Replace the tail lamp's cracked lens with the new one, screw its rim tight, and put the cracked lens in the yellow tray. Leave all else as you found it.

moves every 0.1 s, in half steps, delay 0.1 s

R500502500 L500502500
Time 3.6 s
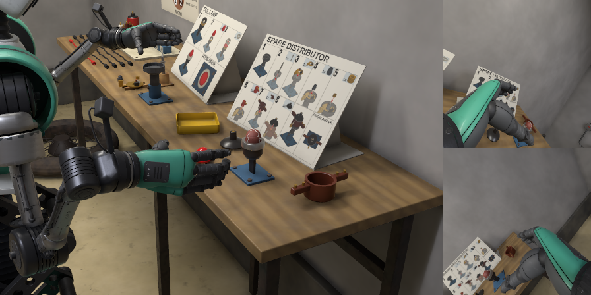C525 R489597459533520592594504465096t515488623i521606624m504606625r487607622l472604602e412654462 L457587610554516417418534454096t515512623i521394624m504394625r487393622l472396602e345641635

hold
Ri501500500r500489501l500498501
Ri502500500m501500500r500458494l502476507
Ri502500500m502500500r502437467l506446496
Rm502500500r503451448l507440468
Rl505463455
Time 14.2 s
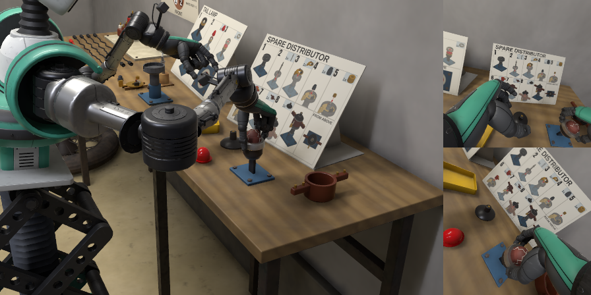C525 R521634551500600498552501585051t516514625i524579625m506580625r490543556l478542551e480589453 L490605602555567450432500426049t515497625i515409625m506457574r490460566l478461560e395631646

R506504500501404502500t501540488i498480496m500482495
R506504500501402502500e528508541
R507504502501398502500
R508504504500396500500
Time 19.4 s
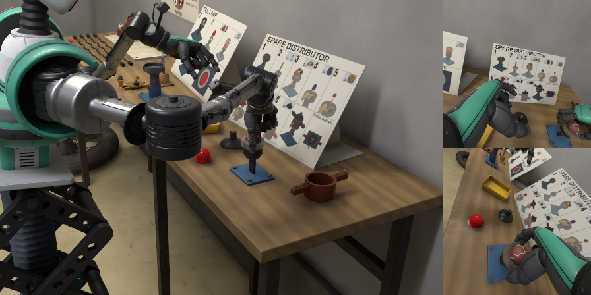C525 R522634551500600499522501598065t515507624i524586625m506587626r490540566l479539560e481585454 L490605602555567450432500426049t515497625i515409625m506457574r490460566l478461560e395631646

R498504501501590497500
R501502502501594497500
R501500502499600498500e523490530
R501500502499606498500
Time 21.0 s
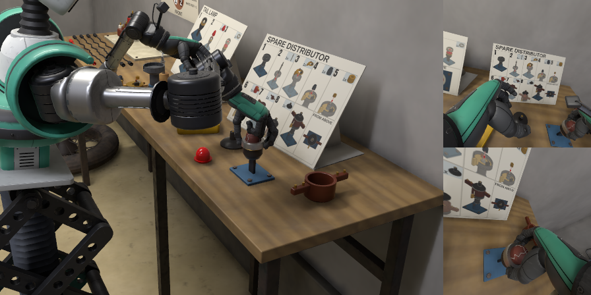C525 R522634551499600499600501492052t516514624i524580625m506581625r490540562l479539556e489579471 L490605602555567450432500426049t515497625i515409625m506457574r490460566l478461560e395631646

R500502500500388500500t501534491i499483497m500483496r500500497l500500498
R500502500501392502500t501531493i499485498m500485497l500500498
R499502498503398501500t500527494i499486498m500487497r500501497l500501498
R502502499502404499500t500525495i499488499m500488498l500501498
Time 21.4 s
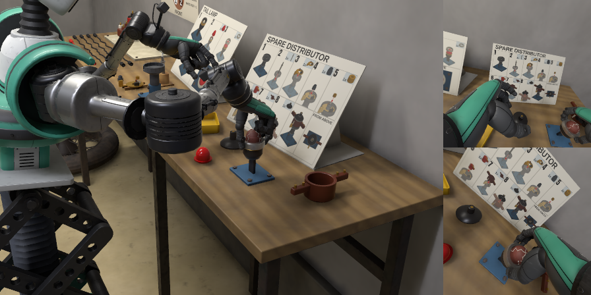C525 R522634551499600498574502567052t515514625i524580625m506581625r490540559l479540553e481582455 L490605602555567450432500426049t515497625i515409625m506457574r490460566l478461560e395631646

R502502499502410499500t500523496i499489499m500489498
R502504499501412502500t500522496i499490499r499501499l500501499e508500510
R502504499501408502500
R502504499498402501500t500525496i499488499m500488498r500502499l500501499
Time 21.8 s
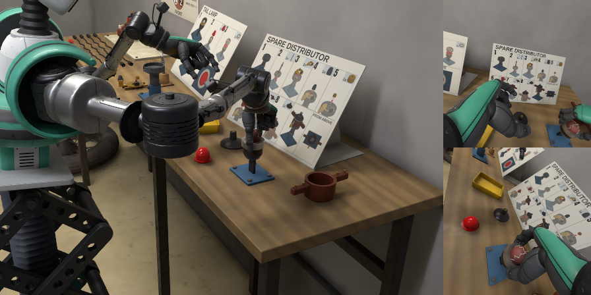C525 R522634551500600499516501599052t515513624i524580625m506581625r490541557l478541551e480583453 L490605602555567450432500426049t515497625i515409625m506457574r490460566l478461560e395631646

R503504501498396501500t501529494i499486498m500486497
R503504501499392503500t501530493e544506582
R503504501499390503500
R503502501498388501500i498486498
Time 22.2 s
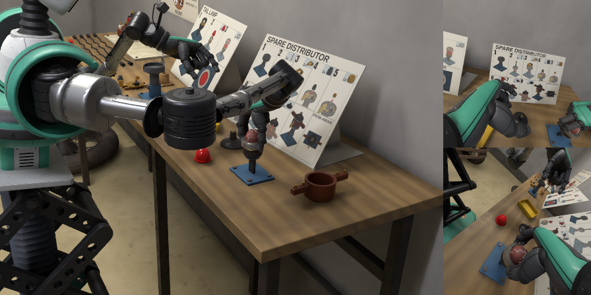C525 R522634551501600500443500582052t515514624i524580625m506581625r490543556l478542551e487585465 L490605602555567450432500426049t515497625i515409625m506457574r490460566l478461560e395631646

R503502501498388501500e530490606
R503502501498390501500t500528494
R503500501498396501500t500519497i499491499m500491498e513488595
R501500502498418501500t500504500i500497500m500497500
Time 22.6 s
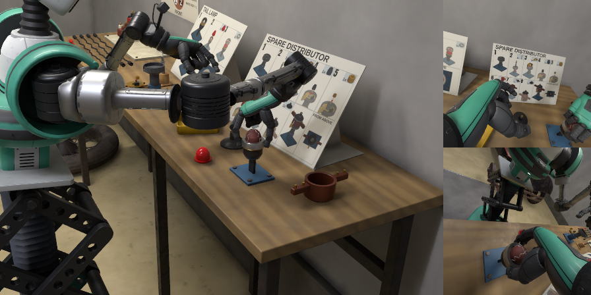C525 R522634551500600501401500514052t516514624i524580625m506581625r490543556l478542551e494585486 L490605602555567450432500426049t515497625i515409625m506457574r490460566l478461560e396631646

R501500502497446499500t500499500i500501500m500501500
R500500500497474499500t500499500i500501500
R500502500t499498500i500501500m500501500
Rt500498500i500502500m500502500
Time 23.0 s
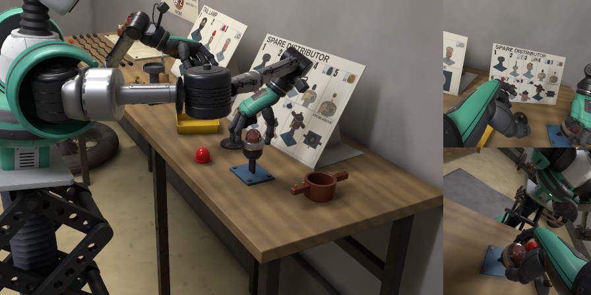C525 R522634551500600501402500481056t516512625i524583625m506583625r490543556l478542551e494584496 L490605602555567450432500426049t515497625i515409625m506457574r490460566l478461560e396631646

Rt499493500i500506500m500506500r500499502l500499501
Rt499495500r500497503l501498505
Rt499497500i500502500m500502500r500498506l500499504
R500502500500504500500m500499500r500499504l501498504
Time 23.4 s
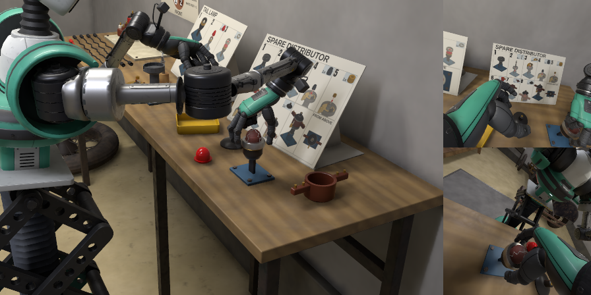C525 R522634551500600500402500481067t515506625i524588625m506588625r490541559l478540554e494584497 L490605602555567450432500426049t515497625i515409625m506457574r490460566l478461560e396631646

R500502500500518500500t500501500l500499504
R500502500502542499500i500499500r500500502l501499504
R498502501502574499500e496498442
R499502498502598499500r500500502
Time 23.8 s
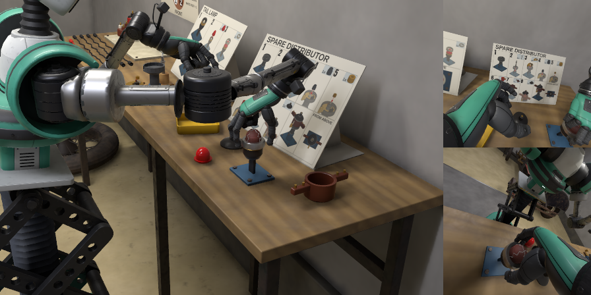C525 R522634551501600500400501503066t515507625i524587625m506587625r490540563l479539558e494584494 L490605602555567450432500426049t515497625i515409625m506457574r490460566l478461560e396631646

R499502498502608499500r500500502
R497502499502610499500r500500502e474498397
R497502499502610499500
R497502499504610499500
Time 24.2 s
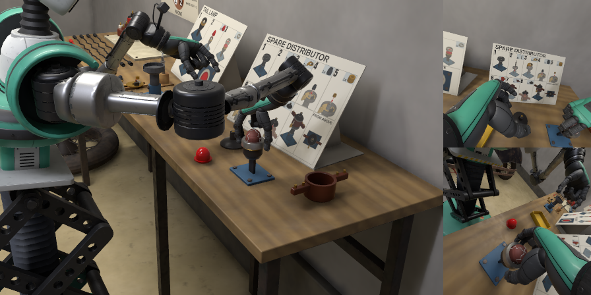C525 R522634551501600499433502574065t515507625i524587625m506587625r491540565l479539559e491584474 L490605602555567450432500426049t515497625i515409625m506457574r490460566l478461560e395631646

R498502501504610499500e457488416
R498500501504606499500
R498500501504598499500
R498500501504592499500
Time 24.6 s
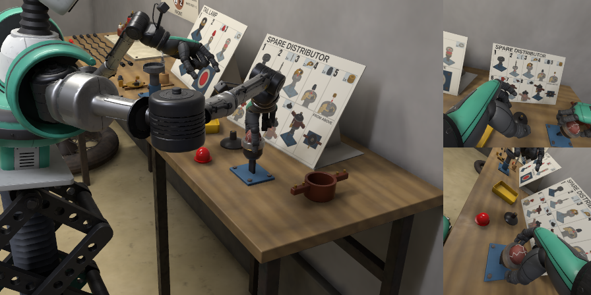C525 R522634551500600499507501600065t515507625i524587625m506587625r491540565l479539559e482582457 L490605602555567450432500426049t515497625i515409625m506457574r490460566l478461560e395631646

R498500501501588497500
R498500501501586497500
R499502503499588498500e509486514
R499502503499596498500
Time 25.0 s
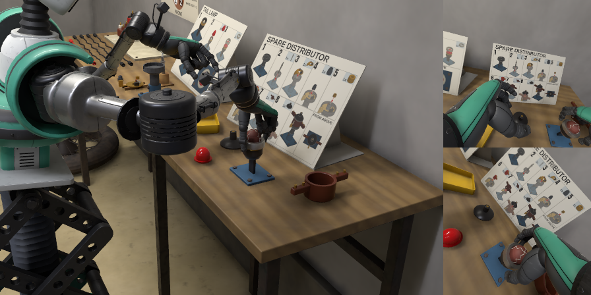C525 R522634551500600500567501574065t515507625i524587625m506587625r491540565l479539559e479581452 L490605602555567450432500426049t515497625i515409625m506457574r490460566l478461560e395631646

R501500502499602498500
R500502500499606498500e541482572
R502502499499610498500
R503500501497610497500
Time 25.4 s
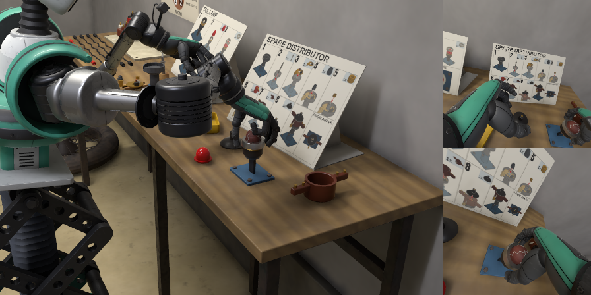C525 R522634551499600501600501507065t515507625i524587625m506587625r491540565l479539559e485578462 L490605602555567450432500426049t515497625i515409625m506457574r490460566l478461560e395631646

R501500502497604499500t500502500i500497500m500497500e533490599
R498502501497582499500t500508500i500491500m500491500
R499500498496552499500t500501500i499499500m500499500e510484552
R499502498496510501500t500511499i499495500m500495499r500500499l500501499e500474517
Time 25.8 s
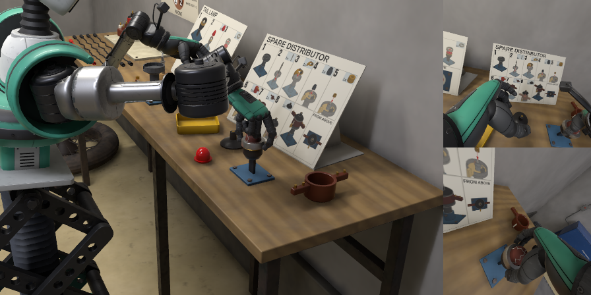C525 R522634551500600501582500442056t515511625i524581625m506582626r491540565l479539559e492577480 L490605602555567450432500426049t515497625i515409625m506457574r490460566l478461560e396631646

R499502498498470501500t502524496i499490499m500490497r500500497l500501498
R499502498501430502500t503538490i499482497m500483495l500500497
R499502498501402502500t502537491i499483497m500483496r500500497l501500497
R499502498500392500500t502539489i498480496m499480495r500500497
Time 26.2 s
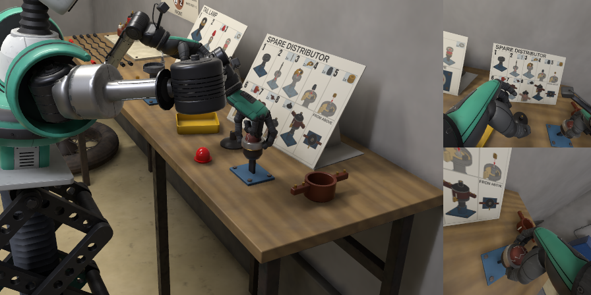C525 R522634551499600500596501471052t516514624i524580625m506581624r491540563l479539557e491574477 L490605602555567450432500426049t515497625i515409625m506457574r490460566l478461560e395631646

R499502498500390500500t502538489l501501498
R499502498500388500500t502536490i498482497m500482496r499500497l500500498
R499504498500390500500t501533492i499484498m500484497l500500498
R499504498500400500500t500530493i499485498m500486497r500501497l500500498
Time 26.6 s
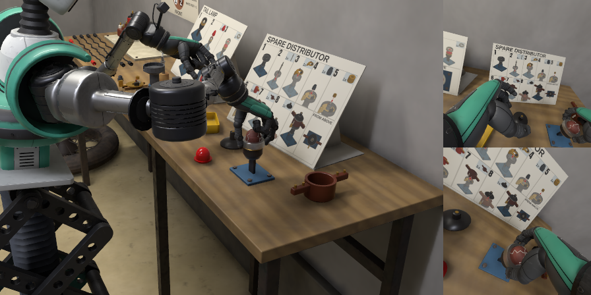C525 R522633551500600499587501550052t516514624i523579625m506580625r490540559l479540554e483578458 L490605602555567450432500426049t515497625i515409625m506457574r490460566l478461560e395631646

R501504497500408500500t500526494i499487498m500487497r500501498l500501498
R502504499501410502500t499524496i499488499m500488498e495500491
R504504499501410502500t499522496i499489499m500489498r500501499l500501499
R504504499501410502500l500501499
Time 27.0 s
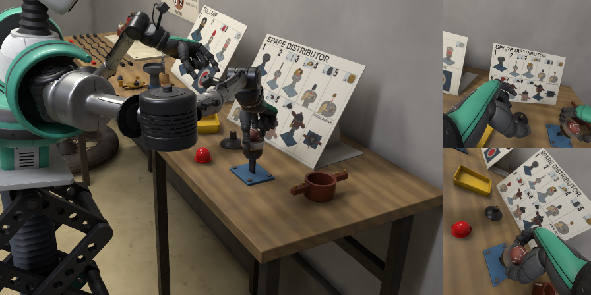C525 R522633551500600499535501594052t516513624i524579625m506580625r490541557l479541552e479580452 L490605602555567450432500426049t515497625i515409625m506457574r490460566l478461560e395631646

R503506497501406502500t499522496m500490498r500502499e527502539
R504506499500402500500t499526495i499488498m500488497
R504504499498396501500t500529494i499486498m500487497
R504504501498390501500t500530494m500486497r499501500
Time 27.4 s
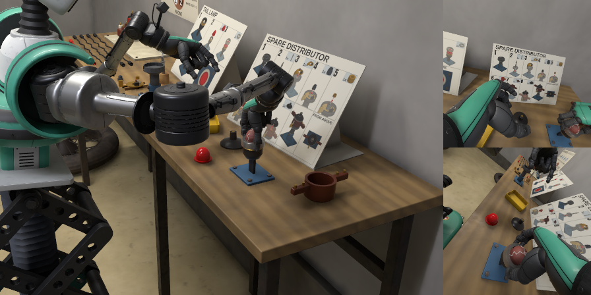C525 R522633551501600500466500594052t516513624i524579625m506580625r490543556l478541551e484581460 L490605602555567450432500426049t515497625i515409625m506457574r490460566l478461560e395631646

R504504501499388503500i498485498m500485497e538500599
R504504501498390501500
R503502501498390501500t499529494
R503502501498392501500t499523496i499488499m500488498e515494601
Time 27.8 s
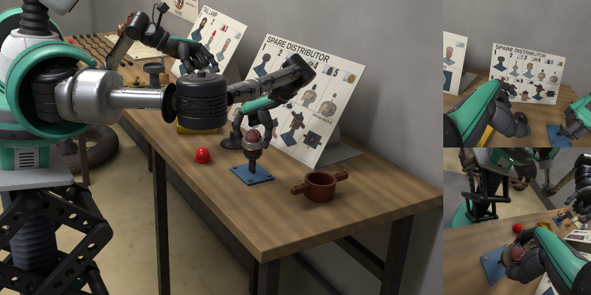C525 R522633551500600501408500539052t516514624i524580625m506581625r490543556l478541551e492582480 L490605602555567450432500426049t515497625i515409625m506457574r490460566l478461560e396631646

R503502503498412501500t500509499i500495499m500495499
R501502504497436499500t501500500i500501500m500501500
R501502502497464499500t500499500
Rt499498500i500501500m500501500
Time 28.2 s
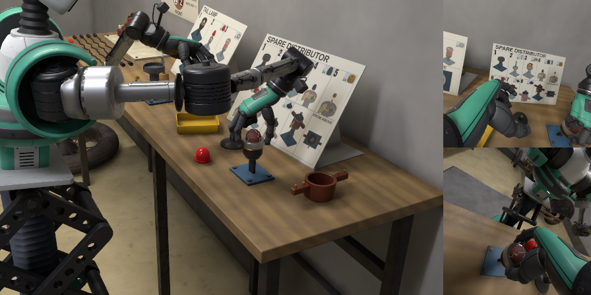C525 R522633551500600501401500483055t517512625i524582625m506582625r490543556l478541551e494582496 L490605602555567450432500426049t515497625i515409625m506457574r490460566l478461560e395631646

Rt499498500i500502500m500502500
Rt499494500i500504500m500505500r500499501l500500501
Ri499505500m500506500r500498503l500499503
R500502500500502500500t499497500i500503500m500503500r501497504
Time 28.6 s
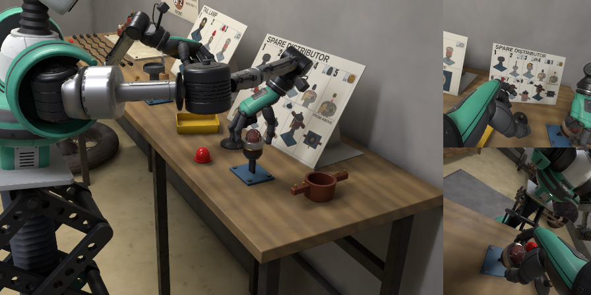C525 R522633551500600500402500481063t516508625i524585626m506586625r490543557l478541551e494582497 L490605602555567450432500426049t515497625i515409625m506457574r490460566l478461560e395631646

R500502500502514499500i500501500m500499500r500499506l501498505
R500502500502532499500i500499500l500500503
R499504498502564499500r500500502l500500503e500498451
R499504498502592499500r500500502
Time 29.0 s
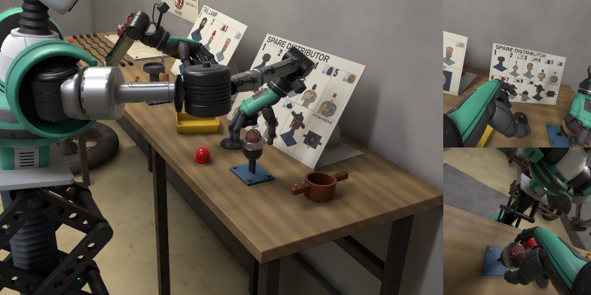C525 R522633551501600500400501498066t516506625i524587626m506587625r490541563l478540556e494582495 L490605602555567450432500426049t515497625i515409625m506457574r490460566l478461560e395631646

R499502498502606499500r500500502l501500502
R497502499502610499500r500500502e475496396
R497502499502610499500r500500502
R498500501504610499500l500499501
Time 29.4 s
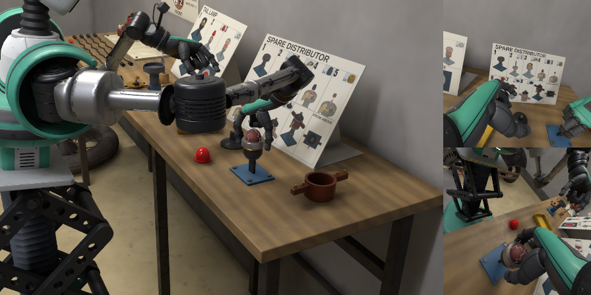C525 R522634551501600499428501570066t516506625i524587626m506587625r490541565l479540558e491582476 L490605602555567450432500426049t515497625i515409625m506457574r490460566l478461560e396631646

R498500501504608499500e458494413
R498500501504606499500
R498500501504600499500
R498500501504592499500e474486463
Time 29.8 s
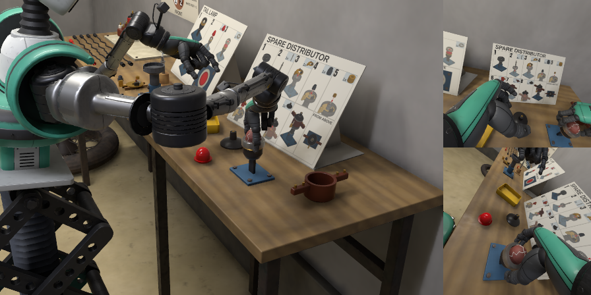C525 R522634551500600499500501600066t515506625i524587626m506587625r490541566l478539559e483581458 L490605602555567450432500426049t515497625i515409625m506457574r490460566l478461560e395631646

R498502501501588497500
R498502501499586498500
R498500501501588497500
R498500501501594497500e514500522
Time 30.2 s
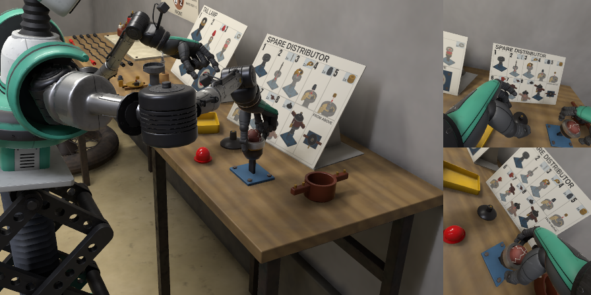C525 R522634551500600499562501579066t515506625i524587626m506587625r490541566l478539559e479579452 L490605602555567450432500426049t515497625i515409625m506457574r490460566l478461560e396632646

R501500502499604498500
R503502501499608498500
R503502501499610498500e543482584
R503502501497610499500e541474596
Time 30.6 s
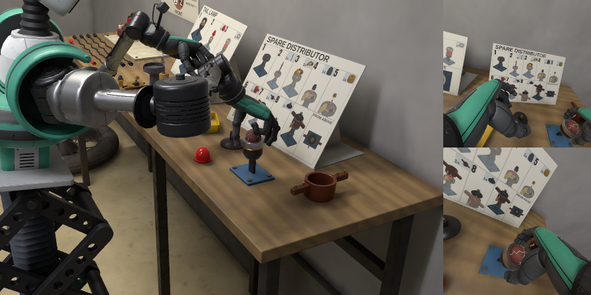C525 R522634551499600501599500513066t515506625i524587626m506587625r490541566l478539559e484578461 L490605602555567450432500426049t515497625i515409625m506457574r490460566l478461560e396631646

R500500500497608499500t500501500i500499500m500498500e534476600
R500500500497590499500t500507500i500493500m500493500
R498500501497564499500t499511500i500489500m500490500
R497504499496522501500t500508500i500497500m500497500r500500499
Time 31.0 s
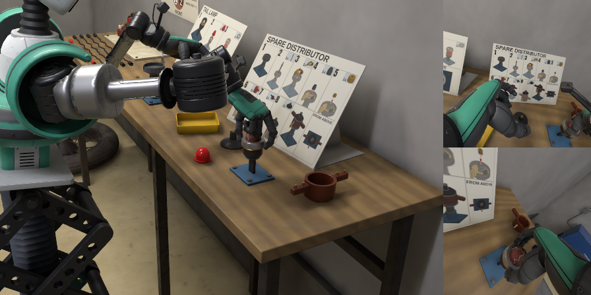C525 R522633551500600501583501445058t515510625i524582626m506582625r490541566l478539559e491574480 L490605602555567450432500426049t515497625i515409625m506457574r490460566l478461560e395631646

R499502498498482501500t501519497i499495499m500493498r500500497l501500498e497494491
R499502498498442501500t503532493i498487498m499486496
R499502498499410503500t502537491i499484498m499484496r500500497l501501497
R499502498501394502500t502539489i499479496m500479494r500500497e466504406
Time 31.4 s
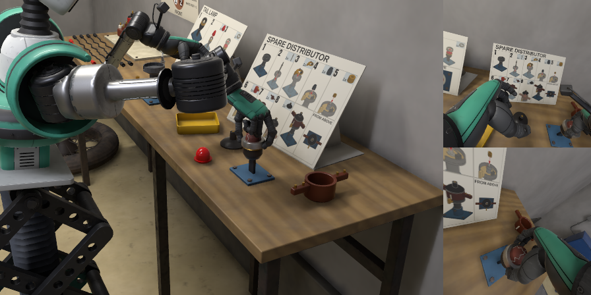C525 R522633551499600499594500465052t516513624i523580625m506580625r490541563l479539558e491574478 L490605602555567450432500426049t515497625i515409625m506457574r490460566l478461560e395631646

R499504498501388502500r500500497l501500498
R499504498500388500500t502536490i498481497m500481495r500500497l500500498
R499504498500390500500t501533492i498484498m499483496l500500498
R499504498501396502500t501529494i498486498m499485497r500501497l500500498
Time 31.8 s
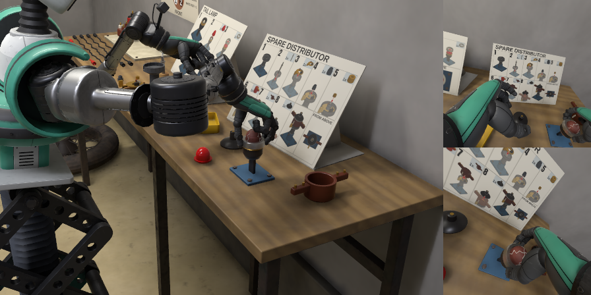C525 R522633551500600499590501544052t516514624i524580625m507580625r490541560l479540555e483577459 L490605602555567450432500426049t515497625i515409625m506457574r490460566l478461560e395631646

R501504497503406501500t500526495i499487498m500487497l500501498
R501504497503410501500t500523496i499488499r500501498l500501498
R502504499501412502500t500522496i499489499m500488498r500501498
R502506499500412500500l500501499
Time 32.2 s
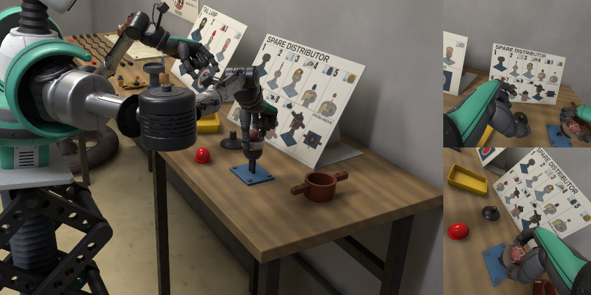C525 R522633551500600499540501592052t516513625i524580625m507580625r490542557l479541552e479580452 L490605602555567450432500426049t515497625i515409625m506457574r490460566l478461560e395631646

R502506499500404500500t500524496r499501499l500501499
R504506499499394503500t500527495i499487498m500486497r499501499
R504506499499390503500t500529494i499486498m500485497
R503506501499390503500t499530494
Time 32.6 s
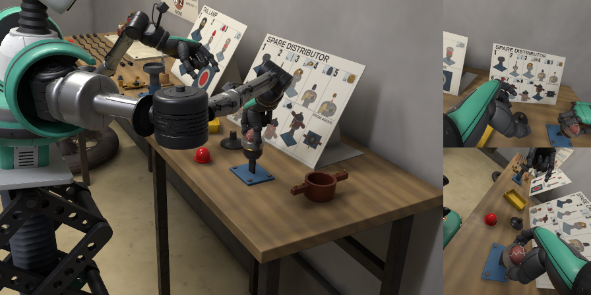C525 R522633551501600500468500595052t516513624i524579625m507580625r490543556l478542551e484582459 L490605602555567450432500426049t515497625i515409625m506457574r490460566l478461560e395631646

R503504501498388501500e540502598
R503504501498388501500t499529494i498486498e533492605
R504504501498390501500
R504504501498390501500t500524495i498488498m499487497e515490601
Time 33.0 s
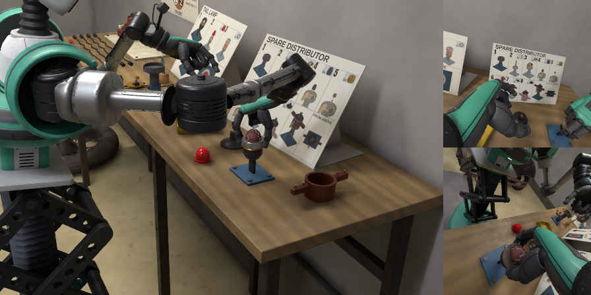C525 R522633551500600501409500541052t516513624i524579625m507580625r490543556l478542551e492583479 L490605602555567450432500426049t515497625i515409625m506457574r490460566l478461560e395631646

R503502501498410501500t500510499i499495500m500494499
R503502501497436499500t500499500i501500500m501500500
R503502501497462499500t500499500i501501500m500501500
Rt500498500i500501500m500501500
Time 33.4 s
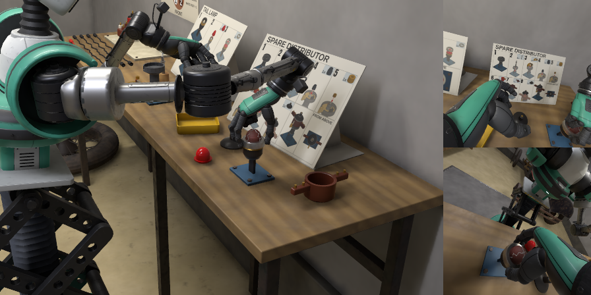C525 R522633551500600501401500484055t516512625i525581626m507582625r490543556l478542551e494582495 L490605602555567450432500426049t515497625i515409625m506457574r490460566l478461560e396631646

Rt500498500i500501500m500501500
Rt499495500i500503500m500503500
Rt499495500i499505500m500506500r500499502l500499501
Rt499497500r500498506l501498505
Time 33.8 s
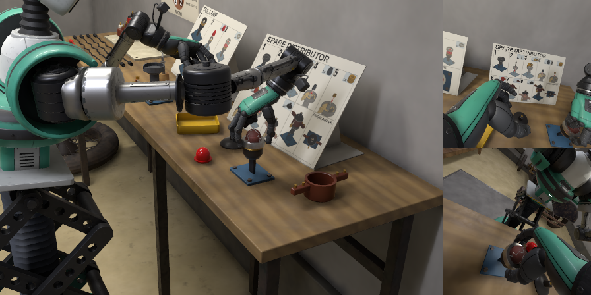C525 R522633551500600500402500481062t516508625i525584626m507585625r490543556l478542551e494582497 L490605602555567450432500426049t515497625i515409625m506457574r490460566l478461560e396631646

R498502501500506500500i499501500m500501500r500499505l500499504
R498502501502520499500l501499506
R498504501502544499500t500501500r500498503e499498467
R498504501502576499500r500498504l501499503
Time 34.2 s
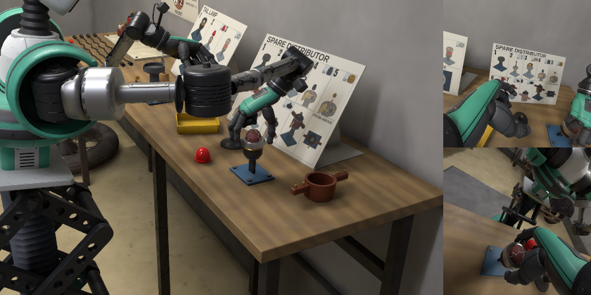C525 R522633551500600501400500491066t515506625i524587626m507587625r490541561l478540557e494583495 L490605602555567450432500426049t515497625i515409625m506457574r490460566l478461560e396631646

R499504498502600499500
R499502498502610499500r500500502l500500501e481498399
R497502499502610499500r500501501
R497500499502610499500r500501501
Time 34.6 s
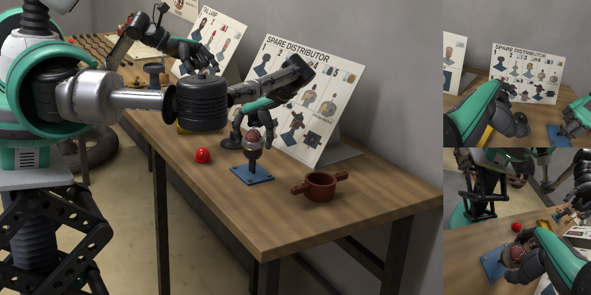C525 R522633551501600499420501560065t515507625i524587626m507587625r490539565l479539559e492583479 L490605602555567450432500426049t515497625i515409625m506457574r490460566l478461560e395631646

R497502499502610499500e457492403
R500500500504610499500
R498500501504606499500
R498502501504598499500
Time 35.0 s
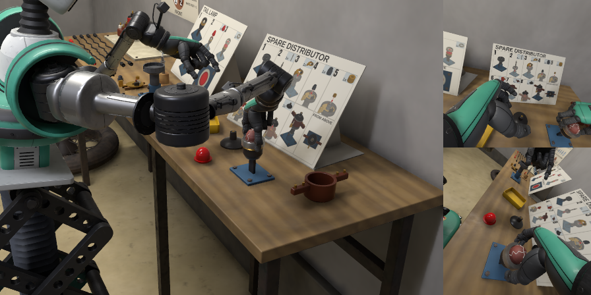C525 R522633551500600498490502599065t515507625i524587626m507587625r490540566l478539560e484581460 L490605602555567450432500426049t515497625i515409625m506457574r490460566l478461560e395631646

R498500501503590497500
R498500501501588497500e488486485
R499500503501588497500
R499502503501590497500
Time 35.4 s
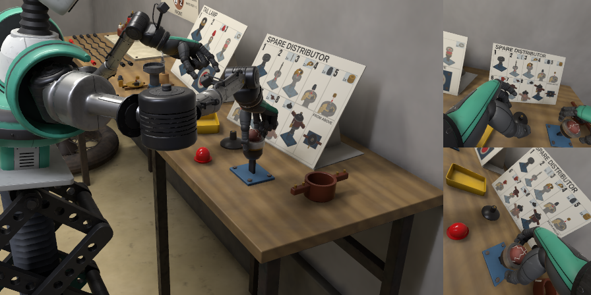C525 R522633551500600499555501583065t515507625i524587626m507587625r490540566l478539560e479580452 L490605602555567450432500426049t515497625i515409625m506457574r490460566l478461560e395631646

R500500500499596498500
R500500500499602498500e534474558
R501502502499606498500
R503500501499610498500
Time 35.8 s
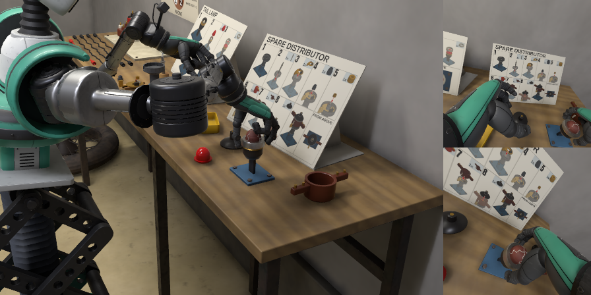C525 R522633551499600500597500525065t515507625i524587626m507587625r490540566l478539560e483577459 L490605602555567450432500426049t515497625i515409625m506457574r490460566l478461560e396631646

R502502499497610499500e540486598
R500502500497602499500t500503500i500497500m500496500
R500502500497580499500t500509500i500491500m500490500
R500500500498548501500t500511500i500489500m500488500e510496545
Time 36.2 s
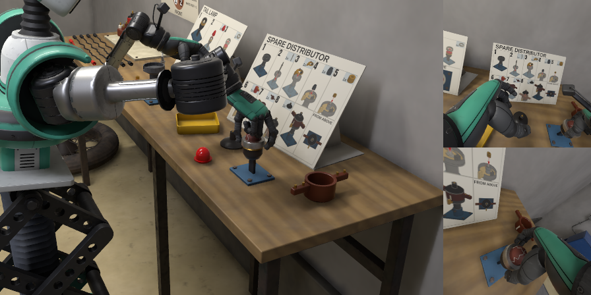C525 R522633551500600501587500450061t515509625i524585626m507585626r490540566l478539560e491574477 L490605602555567450432500426049t515497625i515409625m506457574r490460566l478461560e396632646

R497500499498506501500t500499500i500488500m500488500
R497502499498466501500t501509499i500497499m499496498
R498504501498428501500t501525496i499491498m499490496r500500497l501500497
R496502501499400503500t502540490i498485497m499485494e472500416
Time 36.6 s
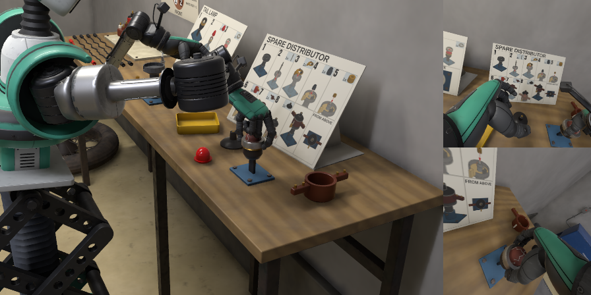C525 R522633551500600500589500455054t516510625i524579626m506579626r490540566l478539559e491574480 L490605602555567450432500426049t515497625i515409625m506457574r490460566l478461560e396632646

R496502499499390503500t502539490i498483497m500483495r500500497
R497502499500388500500t502540489i498480496m500480494r500500497l501500498
R497504499500388500500l501500498
R497504499500392500500r500500497l500500498
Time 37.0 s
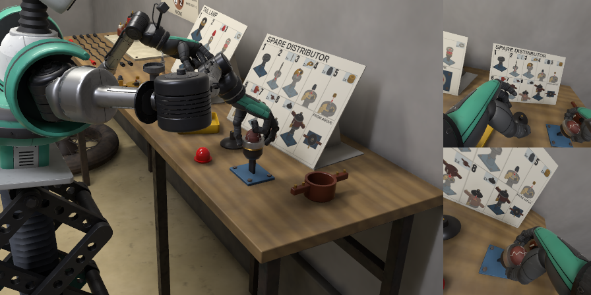C525 R522633551500600499594501533052t516513624i523579625m506580625r490540562l479539556e485576462 L490605602555567450432500426049t515497625i515409625m506457574r490460566l478461560e395631646

R499504498501400502500r500500497l500500498
R499504498503406501500
R501504497503410501500r500501498l500501498
R501504497500412500500e507498508
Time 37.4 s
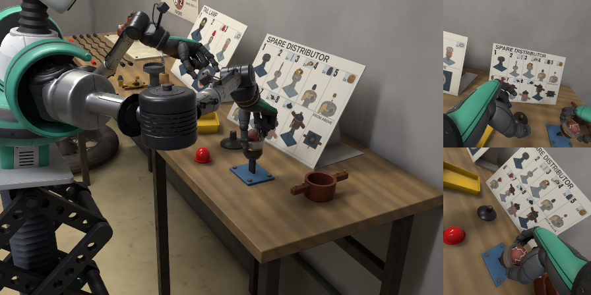C525 R522633551500600499548501587052t515513624i523579625m506580625r490540559l479540554e479580452 L490605602555567450432500426049t515497625i515409625m506457574r490460566l478461560e395631646

R502506499500410500500
R504506499498400501500r500501499l500501499e530520542
R504506499499392503500
R504506499501390502500
